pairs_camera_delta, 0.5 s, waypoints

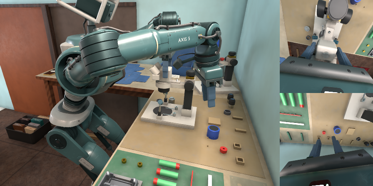R 220 22 619, 19 89 41, -3 -41 91, 36. L 116 -89 824, 2 91 41, -31 39 -86, 68. Base. Camera 472, -1 -91 -41

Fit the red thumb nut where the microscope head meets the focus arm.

R: position x=+14 y=+20 z=+3 rotation rx=+0.0 ry=-9.8 rz=-2.9 | L: position x=+0 y=-24 z=-10 rotation rx=+0.2 ry=-0.1 rz=+0.3 grip=-22 | base forward=+0 left=+0 turn_left=+0.0
